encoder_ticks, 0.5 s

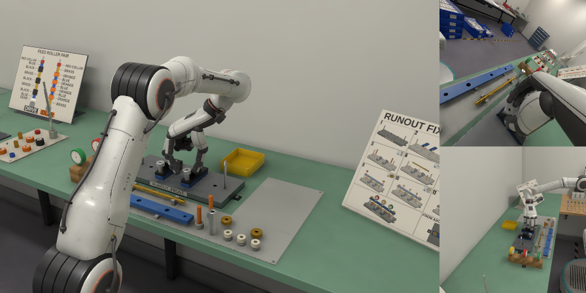R joints -3 33 76 4 102 -146, 620 153 61, 0 1 -100, -34 94 1, 33, tips 18 39 176, 34 93 178, 9 93 178, -14 57 94, -31 55 85. Torso joints 373. Base. Camera -307 -487 651, 79 45 -42, 49 -87 0
2014,2420,2915,2094,3208,383,33,18,39,176,34,93,178,9,93,178,-14,57,94,-31,55,85,373,0,0,2048

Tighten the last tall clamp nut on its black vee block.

2018,2421,2916,2089,3210,380,29,21,42,177,34,90,178,9,92,179,-14,57,93,-30,55,84,373,0,0,2048
